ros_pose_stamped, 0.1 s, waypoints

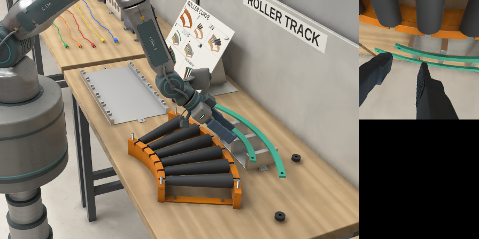R 494 -508 987, 61 -44 -65, 58 81 0, 48. Base. Camera -495 -1417 1838, 56 64 -52, 77 -64 3
pose: {position: {x: 0.4939, y: -0.5077, z: 0.9871}, orientation: {x: 0.278, y: 0.866, z: -0.128, w: 0.396}}
gripper: {position: 0.0481}
base: {forward: 0.0000, left: 0.0000, turn_left: 0.000}

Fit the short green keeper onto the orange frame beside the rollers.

pose: {position: {x: 0.4933, y: -0.5075, z: 0.9877}, orientation: {x: 0.278, y: 0.865, z: -0.129, w: 0.397}}
base: {forward: 0.0565, left: 0.0166, turn_left: -0.001}
